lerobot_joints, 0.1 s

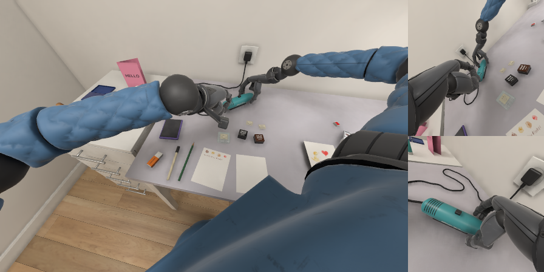R joints -23 97 13 89 115 -30 -1, 540 -536 32, 2 28 -96, 100 -9 0, 57, tips 17 10 123, 27 84 125, 6 84 124, -13 40 64. L joints 98 -8 -87 95 49 -56 50, 432 -262 142, 11 -23 -97, -44 86 -25, 0, tips 36 -77 94, 30 -110 120, 6 -41 64, -13 -38 59. Torso joints 215. Camera 180 -43 457, 51 -33 -80, -55 -84 0
{"right_j1.pos": -22.8, "right_j2.pos": 96.8, "right_j3.pos": 12.7, "right_j4.pos": 89.5, "right_j5.pos": 114.7, "right_j6.pos": -29.7, "right_j7.pos": -1.3, "right_grip.pos": 59, "right_thumb_x.pos": 16.9, "right_thumb_y.pos": 10.4, "right_thumb_z.pos": 123.2, "right_index_x.pos": 26.9, "right_index_y.pos": 83.8, "right_index_z.pos": 125.0, "right_middle_x.pos": 5.6, "right_middle_y.pos": 83.7, "right_middle_z.pos": 124.4, "right_ring_x.pos": -13.1, "right_ring_y.pos": 39.6, "right_ring_z.pos": 63.6, "left_j1.pos": 98.1, "left_j2.pos": -7.8, "left_j3.pos": -86.8, "left_j4.pos": 95.5, "left_j5.pos": 48.8, "left_j6.pos": -56.1, "left_j7.pos": 50.4, "left_grip.pos": 0, "left_thumb_x.pos": 35.5, "left_thumb_y.pos": -77.0, "left_thumb_z.pos": 94.3, "left_index_x.pos": 29.5, "left_index_y.pos": -110.1, "left_index_z.pos": 120.4, "left_middle_x.pos": 5.6, "left_middle_y.pos": -40.5, "left_middle_z.pos": 64.4, "left_ring_x.pos": -13.0, "left_ring_y.pos": -37.7, "left_ring_z.pos": 59.4, "t1.pos": 215.4}

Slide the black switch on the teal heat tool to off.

{"right_j1.pos": -22.8, "right_j2.pos": 96.8, "right_j3.pos": 12.8, "right_j4.pos": 89.5, "right_j5.pos": 114.7, "right_j6.pos": -29.7, "right_j7.pos": -1.3, "right_grip.pos": 60, "right_thumb_x.pos": 17.0, "right_thumb_y.pos": 9.6, "right_thumb_z.pos": 123.2, "right_index_x.pos": 27.3, "right_index_y.pos": 83.8, "right_index_z.pos": 125.0, "right_middle_x.pos": 5.6, "right_middle_y.pos": 84.0, "right_middle_z.pos": 124.3, "right_ring_x.pos": -13.1, "right_ring_y.pos": 40.6, "right_ring_z.pos": 66.6, "left_j1.pos": 98.1, "left_j2.pos": -7.8, "left_j3.pos": -86.8, "left_j4.pos": 95.5, "left_j5.pos": 48.8, "left_j6.pos": -56.1, "left_j7.pos": 50.4, "left_grip.pos": 0, "left_thumb_x.pos": 36.0, "left_thumb_y.pos": -77.1, "left_thumb_z.pos": 94.9, "left_index_x.pos": 29.4, "left_index_y.pos": -109.4, "left_index_z.pos": 120.9, "left_middle_x.pos": 5.6, "left_middle_y.pos": -40.6, "left_middle_z.pos": 64.4, "left_ring_x.pos": -12.8, "left_ring_y.pos": -37.7, "left_ring_z.pos": 59.3, "t1.pos": 215.4}
